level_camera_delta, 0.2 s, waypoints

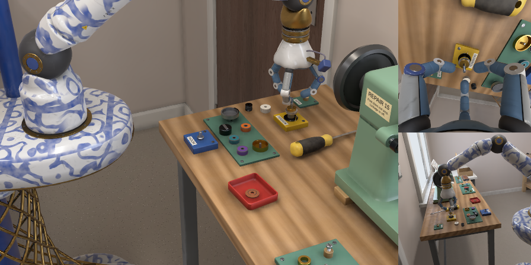R 198 669 1215, 1 100 0, -99 1 -13, 37, tips 0 -27 132, 23 13 133, -23 13 133. Base. Camera 738, -1 53 85, 100 3 0

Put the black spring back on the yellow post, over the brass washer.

R495482504500510500501t500499500i501501500m499500500 B500500500
